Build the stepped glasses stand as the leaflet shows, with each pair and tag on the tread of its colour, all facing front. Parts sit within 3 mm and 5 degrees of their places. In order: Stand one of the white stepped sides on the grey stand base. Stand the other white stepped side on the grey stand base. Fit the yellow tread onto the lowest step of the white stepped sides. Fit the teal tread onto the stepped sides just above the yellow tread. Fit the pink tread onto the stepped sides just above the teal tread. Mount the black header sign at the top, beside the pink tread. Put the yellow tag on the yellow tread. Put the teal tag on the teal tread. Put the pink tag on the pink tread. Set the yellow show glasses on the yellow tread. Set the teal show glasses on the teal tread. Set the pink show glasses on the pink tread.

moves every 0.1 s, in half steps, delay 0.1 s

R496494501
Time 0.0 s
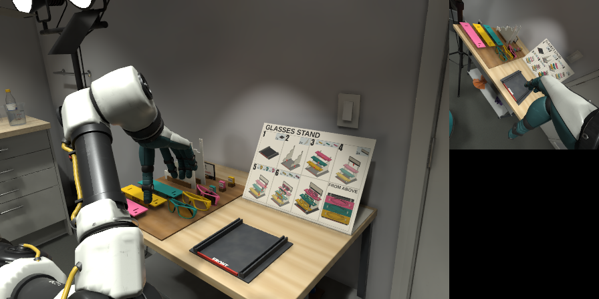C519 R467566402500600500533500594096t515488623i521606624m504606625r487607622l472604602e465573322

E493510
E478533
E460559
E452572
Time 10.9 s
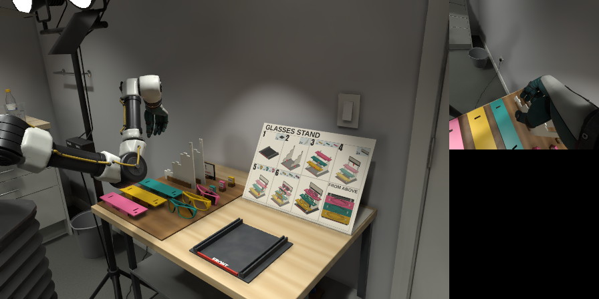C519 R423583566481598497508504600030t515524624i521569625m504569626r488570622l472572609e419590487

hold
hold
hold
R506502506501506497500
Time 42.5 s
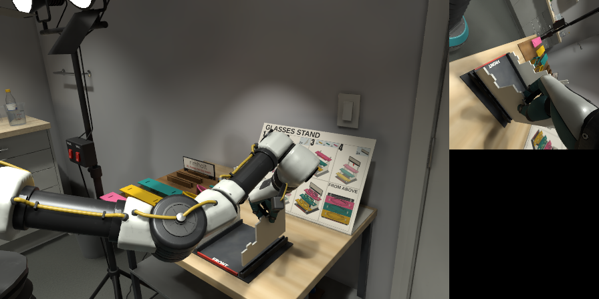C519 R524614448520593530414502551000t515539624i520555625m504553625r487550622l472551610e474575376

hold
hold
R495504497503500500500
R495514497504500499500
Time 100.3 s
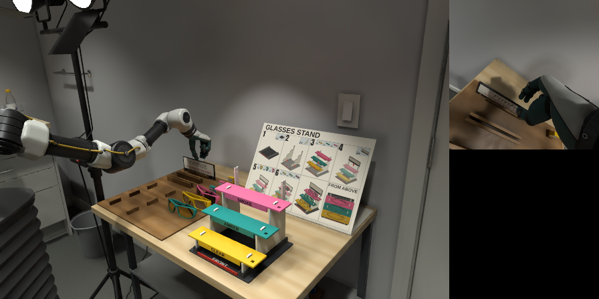C519 R466623595500600500567500574018t515532624i523564625m506564625r490540565l479539559e404588512

R498530497t500502501m500496501
R498518497t500502501i500497501m500497501
Rt500504500i500497500m500496500
Rt500505500i500495500m500495500
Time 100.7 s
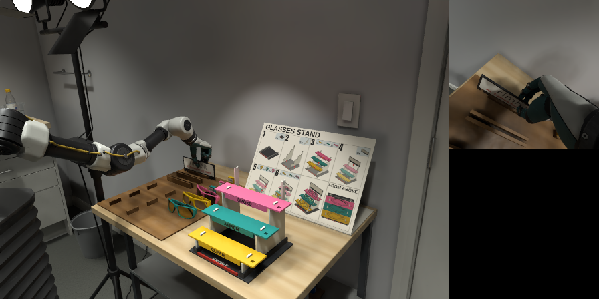C519 R467629595500600500567500574010t515535625i523560625m506560625r490540566l479539560e403589511

Rt500505500i500495500m500495500
Rt500504500i500495500m500495500
Rt500502500i500495500m500499500
Rt500504499i500498500m500498499
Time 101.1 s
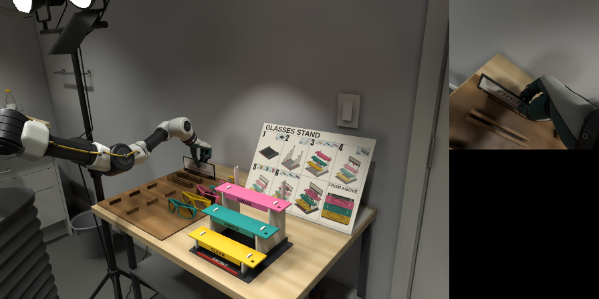C519 R467629595500600500567500574002t515538625i524555626m506555626r490540566l479539560e403589511

Rt501510496i499497498m500496497r500500498l500500499
Rt501515494i499495497m500493496r500500497l501500497
Rt502515494i498493497r500500497
Rm499493497r500500497l501500497
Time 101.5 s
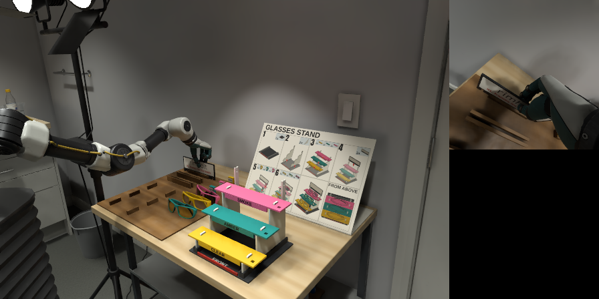C519 R467629595500600500567500574000t515540624i524554625m507554625r490540564l479539558e403589511

Rt501514495r500500497
Rr500500497l500500498
hold
Rr500500497l500501498
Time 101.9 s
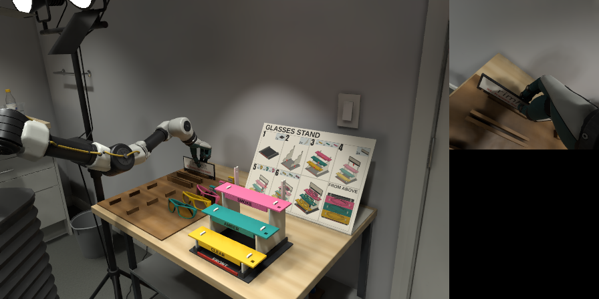C519 R467629595500600500567500574000t515540624i523554625m506554625r490540560l479539555e403589511

R498494497
Rt502514495r500501498l500501498
hold
hold
R498472497r499501499l500501499
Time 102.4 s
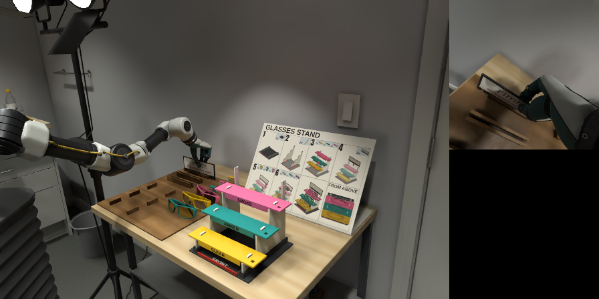C519 R467629595500600500567500574000t515540624i523554625m506554625r490541557l479541552e403589511

R497446495
R499420494
R500406493500498500500r500501499l500500499
R508388486500494500500
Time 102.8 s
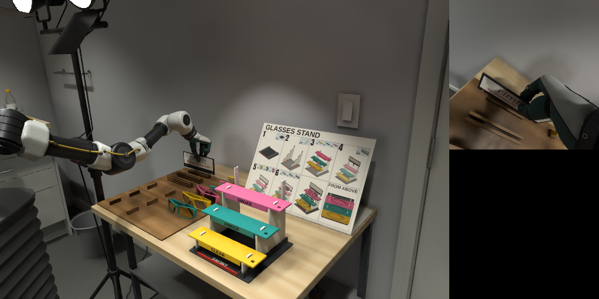C519 R467618594500600500567500574000t515540624i523554625m506554625r490542557l478542551e405586512

R514376476501488502500
R524374461503482501500
R530378452504476502500
R533394449504472500500
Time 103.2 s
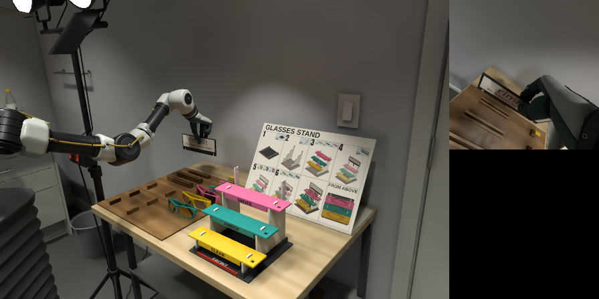C519 R471595589500600501560499580000t515540624i523554625m506554625r490542556l478542551e413577510

R531408450506472499500
R523434459506476499500
R515454470504482500500
R506474483502490499500
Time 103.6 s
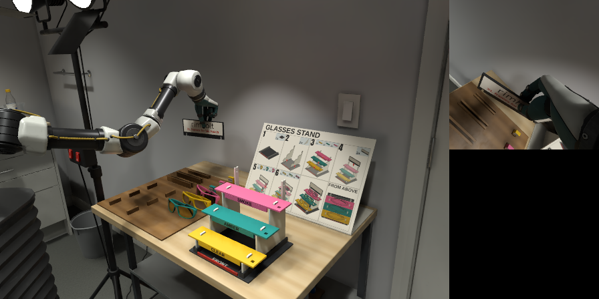C519 R477579580499600505545496589000t515540624i523554625m506554625r490542556l478542551e420570504

hold
hold
hold
hold
hold
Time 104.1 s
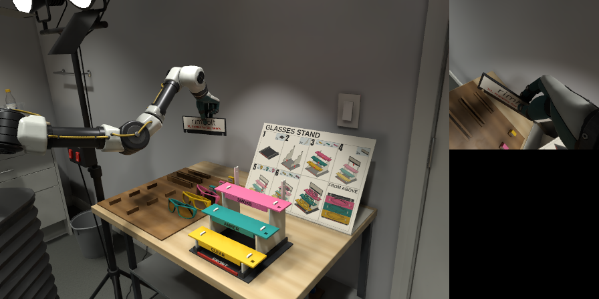C519 R477577579499600505542496591000t515540624i523554625m506554625r490542556l478542551e421569504

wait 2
B498499498
B492496490
B484491479
R502496487503500501500 B475487469
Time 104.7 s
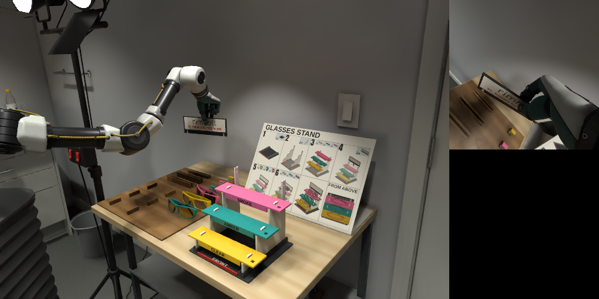C519 R480577575500600505544496590000t515540624i523554625m506554625r490542556l478542551e424569496

R503496486 B468484462
B463482455
B460480450
B459480450
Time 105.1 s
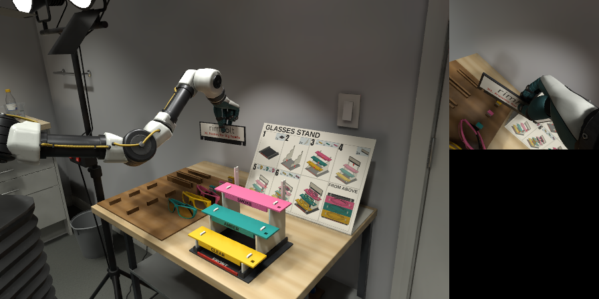C519 R502577536500600506555495584000t515540624i523554625m506554625r490542556l478542551e436569464

B460481451
B463482454
B469484461
B475487469
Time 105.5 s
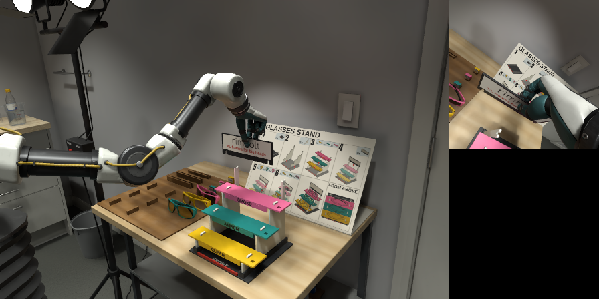C519 R517577494501600506565495576000t515540624i523554625m506554625r490542556l478542551e442569437

B482491478
B491496488
hold
hold
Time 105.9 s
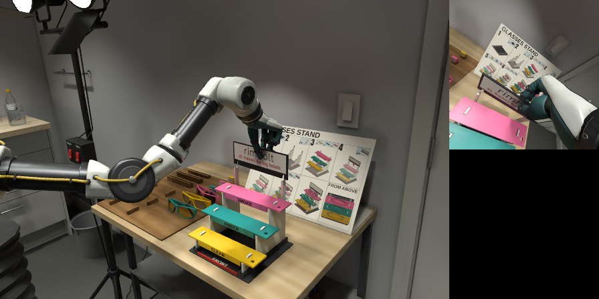C519 R523577470501600506570495571000t515540624i523554625m506554625r490542556l478542551e444569420

hold
hold
hold
hold
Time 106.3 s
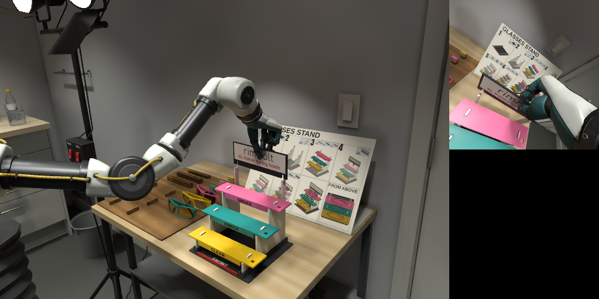C519 R523577472501600506570495571000t515540624i523554625m506554625r490542556l478542551e444569420

hold
hold
hold
hold
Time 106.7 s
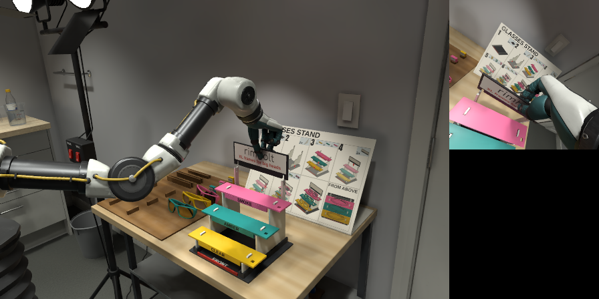C519 R523577472501600506570495571000t515540624i523554625m506554625r490542556l478542551e444569420

hold
R494496498500496500500
R494498500500492500500
R493500502501492498500
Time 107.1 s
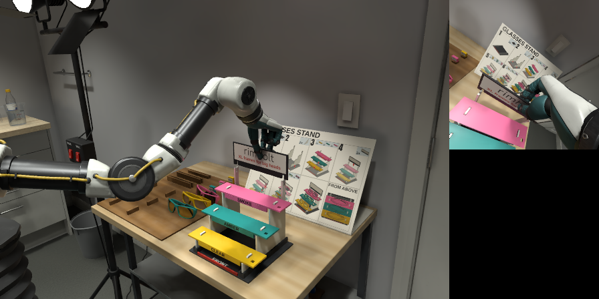C519 R522578472501600506568495573000t515540624i523554625m506554625r490542556l478542551e444569420

R493500502501492498500
hold
R496496499
hold
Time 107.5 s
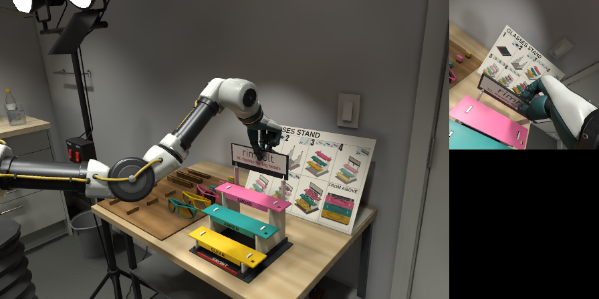C519 R522578473501600506566495575000t515540624i523554625m506554625r490543556l478542551e444569419

hold
hold
Rt501513495r500501500
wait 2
R496498499500498500500
R496500499
R497500500
R496502499
R496504499
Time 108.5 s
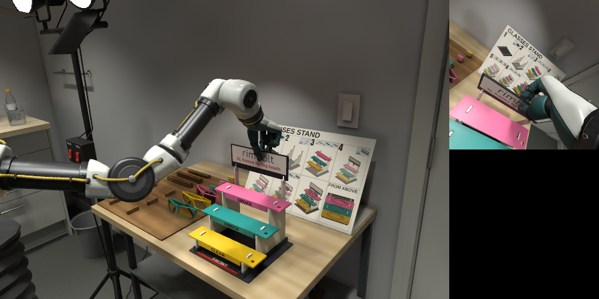C519 R522579473501600506565495576000t515540624i523554625m506554625r490543556l478542551e444570419

R497504497
R497500497
hold
hold
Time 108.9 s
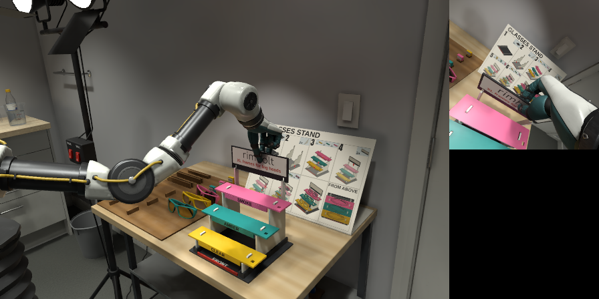C519 R522580473501600506565495576000t515540624i523554625m506554625r490543556l478542551e444570419

R496500499
R496504499
R496508499
R494508498
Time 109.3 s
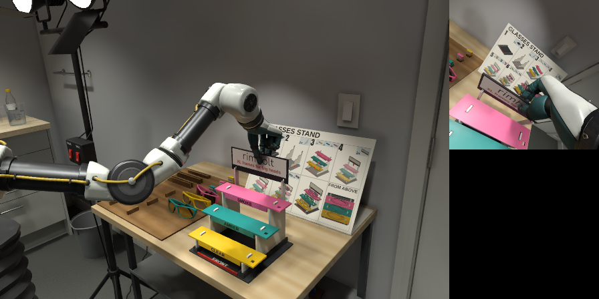C519 R522582473501600506565495576000t515540624i523554625m506554625r490543556l478542551e444571418

R494506498
R497506497
hold
hold
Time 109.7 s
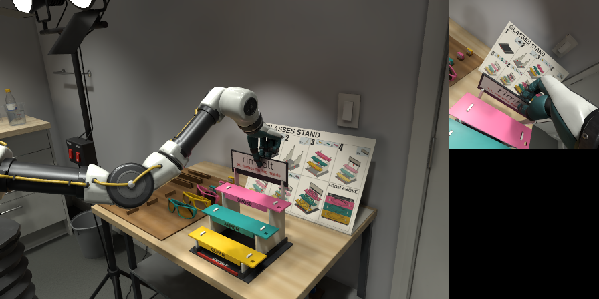C519 R522584473501600506565495576000t515540624i523554625m506554625r490543556l478542551e444572417

hold
R496502499
R496508499
R497508497
R495504496
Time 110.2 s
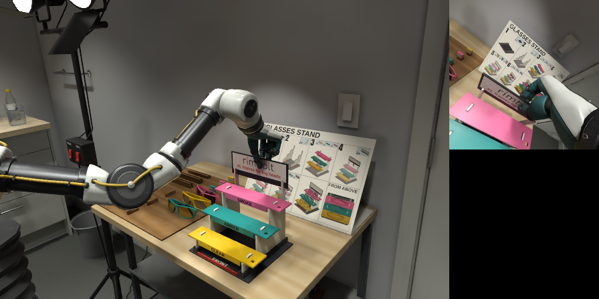C519 R522585473501600506565495576000t515540624i523554625m506554625r490543556l478542551e444573416

hold
R496498499
hold
hold
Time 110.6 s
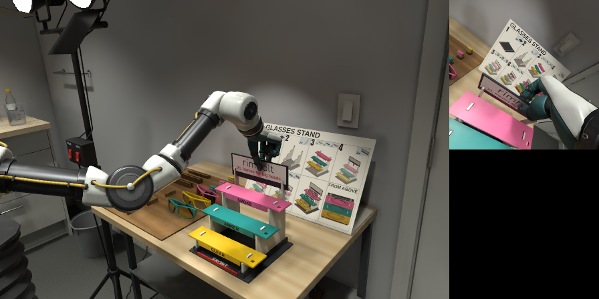C519 R522586473501600506565495576000t515540624i523554625m506554625r490543556l478542551e444573416

hold
Rt500507498i500496499m500497499
Rt500500501i500499500m500499500
Rt500498500i500502500m500502500
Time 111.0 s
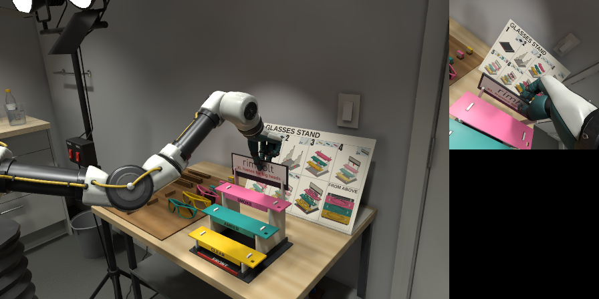C519 R522586473501600506565495576001t515539625i524555626m506554625r490543556l478542551e444573416

Rt500496500i500504500m500504500
Rt500492499i501510500m500509500r500499502l500499501
Ri500507500r500500504l501497503
Rr500499504l501498505
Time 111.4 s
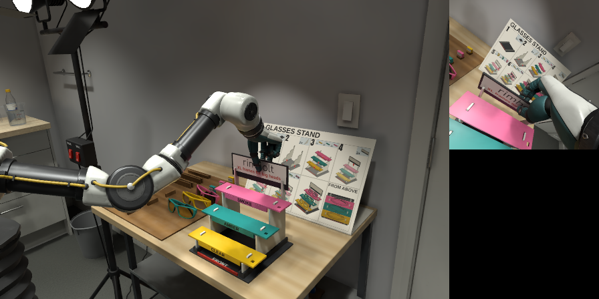C519 R522587473501600506565495576016t515532624i524563626m506562625r490543558l478540552e444573416

Rm500501500r500497504
R497484497r500498504
R497466497r500499505l500501503
R494448500t500496501i500504500m500504500
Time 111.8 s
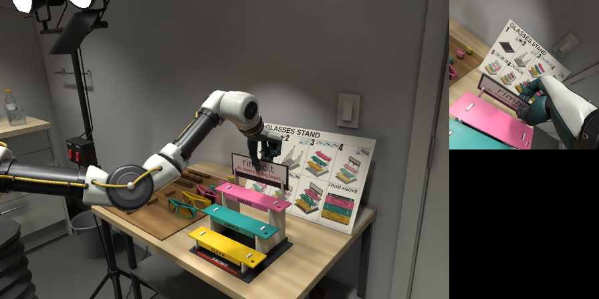C519 R522584473501600506565495576018t515530624i524563626m506563625r490540564l478539557e444572417

R492442501l500500502
R489444507503502497500t500497500
R484452513504504495500l500500501
R484466513504504495500l501500501
